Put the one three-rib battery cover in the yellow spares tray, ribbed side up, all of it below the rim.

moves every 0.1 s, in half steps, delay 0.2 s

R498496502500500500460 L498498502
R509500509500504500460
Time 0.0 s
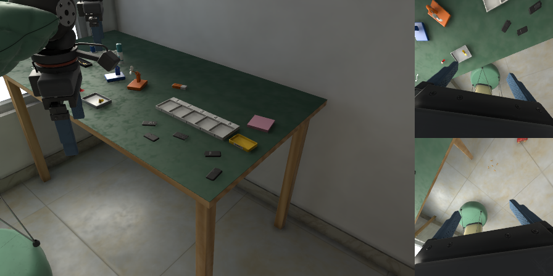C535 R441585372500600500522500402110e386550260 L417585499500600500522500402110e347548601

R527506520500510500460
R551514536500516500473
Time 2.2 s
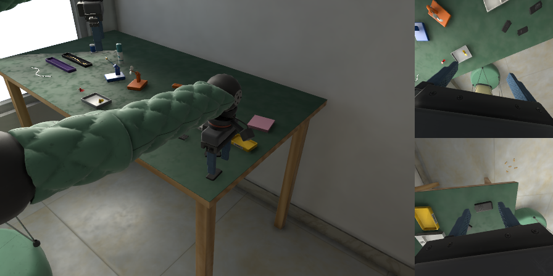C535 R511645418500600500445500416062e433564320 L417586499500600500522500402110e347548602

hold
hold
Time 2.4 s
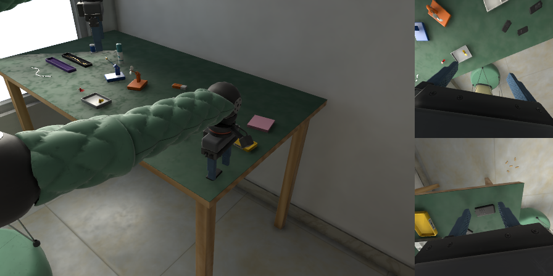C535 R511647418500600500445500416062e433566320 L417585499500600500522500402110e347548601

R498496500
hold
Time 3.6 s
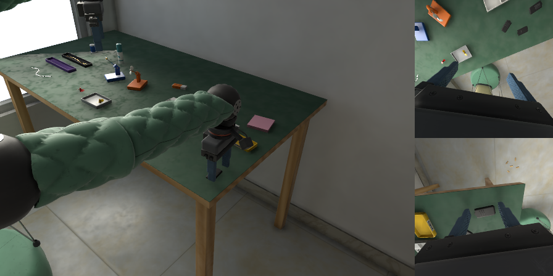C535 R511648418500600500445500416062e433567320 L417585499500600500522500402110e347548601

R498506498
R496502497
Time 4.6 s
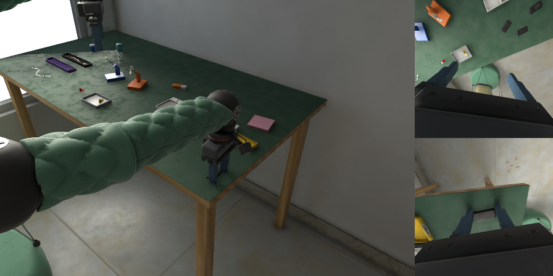C535 R511651418500600500445500416048e433568320 L417585499500600500522500402110e347548601

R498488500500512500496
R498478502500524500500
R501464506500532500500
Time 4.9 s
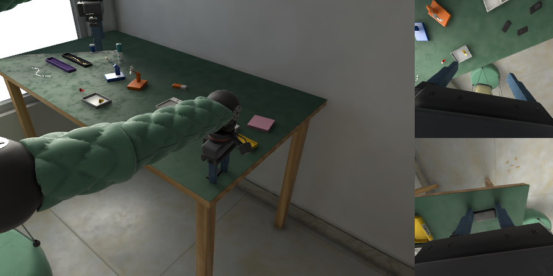C535 R511650418500600500443500418048e433568320 L417585499500600500522500402110e347548601

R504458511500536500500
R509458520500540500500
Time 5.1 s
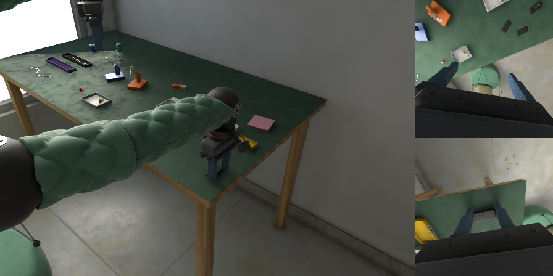C535 R511647419500600500434500425049e433566321 L417585499500600500522500402110e347548601

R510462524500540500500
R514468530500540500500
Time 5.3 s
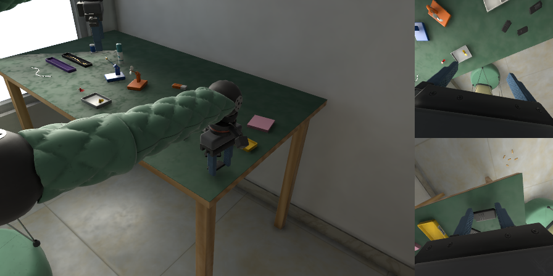C535 R512643420500600500424500435049e434565322 L417585499500600500522500402110e347548601

R515472533500540500500
R517476535500540500500e516494555
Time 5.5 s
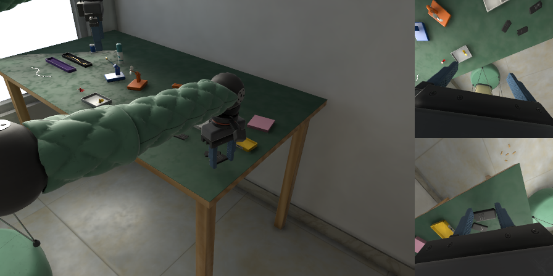C535 R514639424500600500413500450049e435563326 L417585499500600500522500402110e347548601

R517478537500540498500
R517482537500540498500
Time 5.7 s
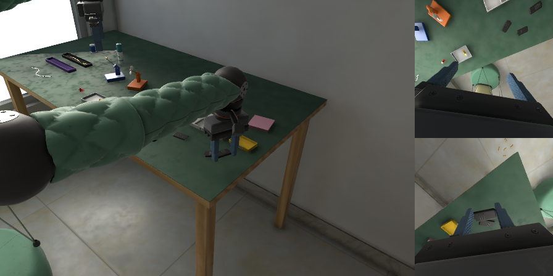C535 R516638427499600500408499460048e436562330 L417585499500600500522500402110e347548601

R517486537500540498500
R519490537500540500500
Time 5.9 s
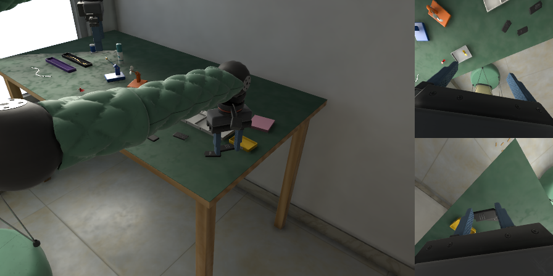C535 R517636431500600500404500473048e437561334 L417585499500600500522500402110e347548601

R518492539500540500500
R518496539500540500500
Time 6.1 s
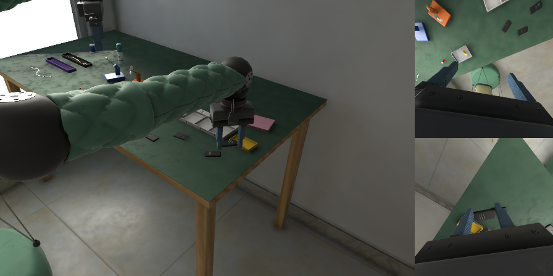C535 R519635435500600500401500488048e438561339 L417585499500600500522500402110e347548601

R518498539500538498500
R519500537500540498500
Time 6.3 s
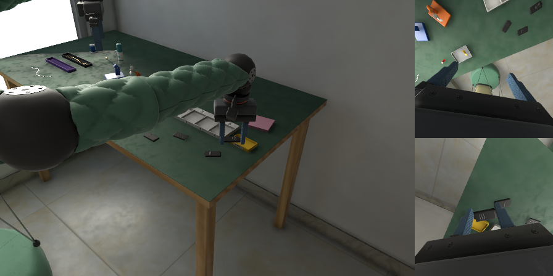C535 R522635441499600500400500506048e439561344 L417586499500600500522500402110e347548601

R519502535500540498500
R519506537500540500500
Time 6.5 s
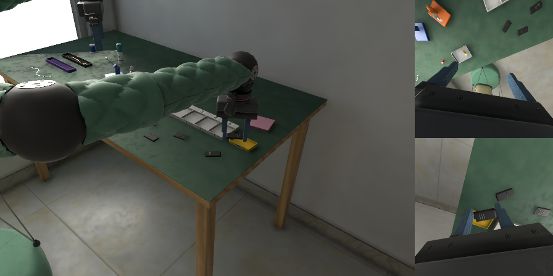C535 R524635444500600500401500517048e440561349 L417586499500600500522500402110e347548601

R519510535500540500500
R517516535500540498500
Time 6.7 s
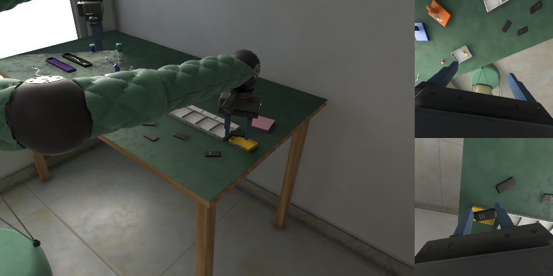C535 R526636449499600500406500535048e441562354 L417585499500600500522500402110e347548601

R514520530500538498500
R511524522500540498500
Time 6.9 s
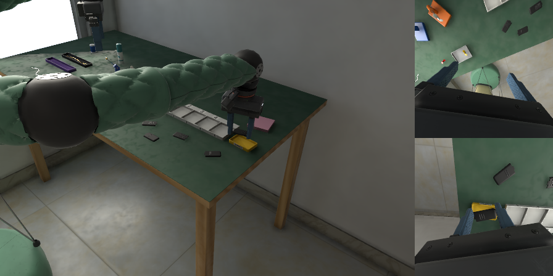C535 R528639453500600500412500548048e441563360 L417586499500600500522500402110e347548601

R506524515500538500500
R503518505500528500500
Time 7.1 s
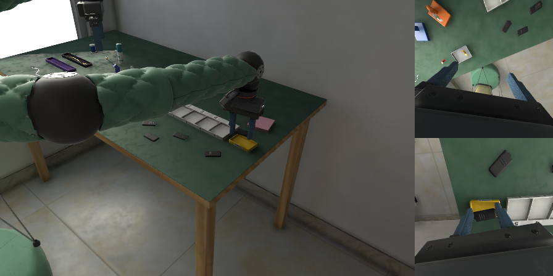C535 R530642455500600500420500560048e442565364 L417586499500600500522500402110e347548601

R500512502500516498500
hold
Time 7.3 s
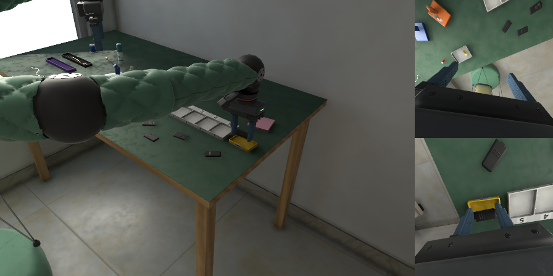C535 R530644456500600499426500567048e442567365 L417586499500600500522500402110e347548601

R498500498502502500500
hold
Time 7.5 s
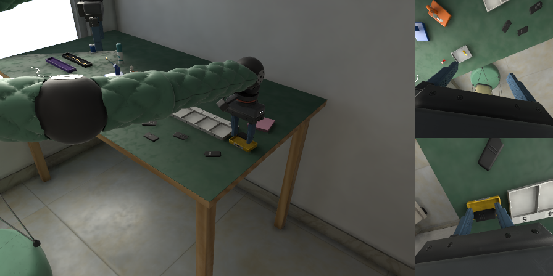C535 R530644456501600500427501568048e442567365 L417585499500600500522500402110e347548601

hold
R496504497
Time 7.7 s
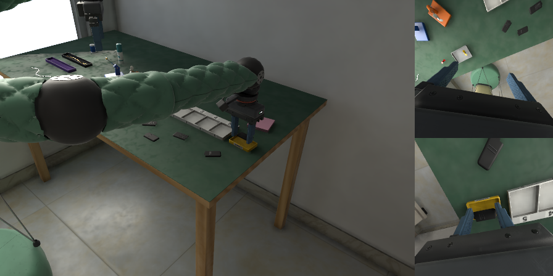C535 R530644456500600500427500568048e442567365 L417585499500600500522500402110e347548601

R496512497e502518527
R499516496e502516529
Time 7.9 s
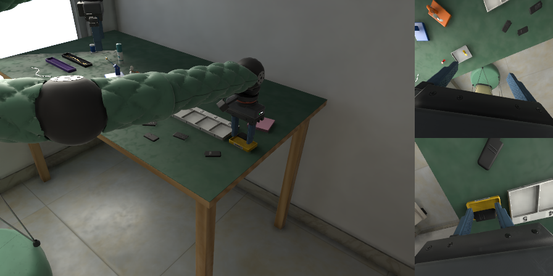C535 R530645456500600500427500568048e442567365 L417585499500600500522500402110e347548601

R498514498e502518529
R498510498e500522524
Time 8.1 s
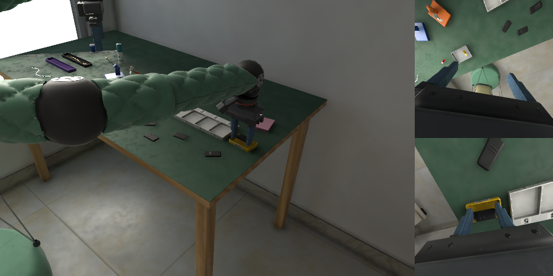C535 R530647456500600500427500568048e442567366 L417585499500600500522500402110e347548601

R496508497e502524525
R498502498e501522522
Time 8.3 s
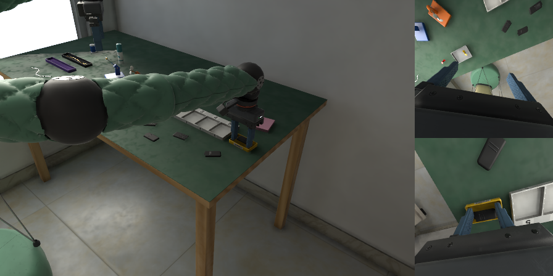C535 R530649456500600500427500568048e442568366 L417586499500600500522500402110e347549601

R498502498
R498500498
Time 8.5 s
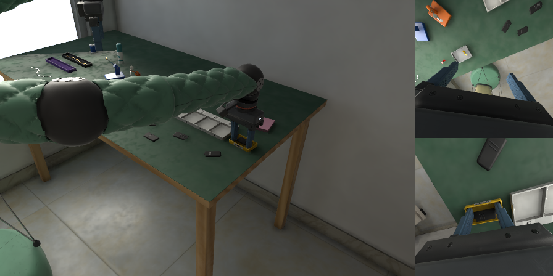C535 R530649456500600500427500568048e442569366 L417585499500600500522500402110e347549601

hold
hold
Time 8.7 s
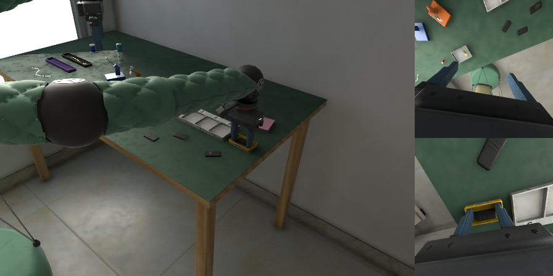C535 R530650455500600500427500568048e442569366 L417585499500600500522500402110e347548601

hold
R498496498500500500510
R498496498500500500503
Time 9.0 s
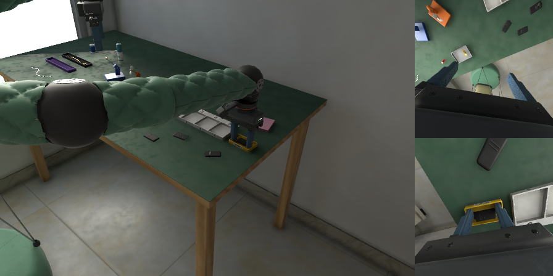C535 R530650456500600500427500568048e442569366 L417585499500600500522500402110e347548601

R498494498
R498488498
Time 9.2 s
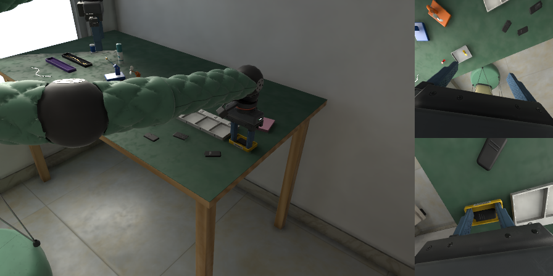C535 R530650456500600500427500568052e442569366 L417586499500600500522500402110e347549601

R498478498
R498468498
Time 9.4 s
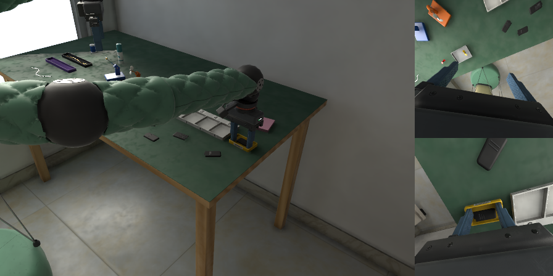C535 R530648456500600500427500568051e442569366 L417586499500600500522500402110e347549601

R496454497
R496438497
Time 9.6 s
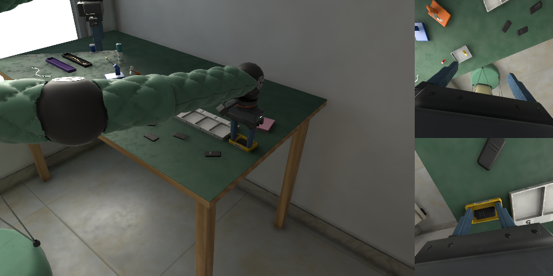C535 R530645455500600500427500568051e442567366 L417585499500600500522500402110e347548601

R498426498500500500519
R498418500
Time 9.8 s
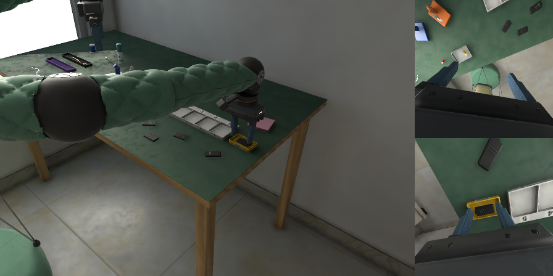C535 R530638455500600500427500568051e442564365 L417586499500600500522500402110e347548601

R498430500500500500534
R498444498
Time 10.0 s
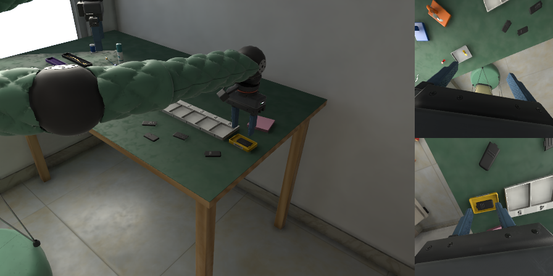C535 R530632455500600500427500568068e441560364 L417585499500600500522500402110e347548601

R498466498
R498482498
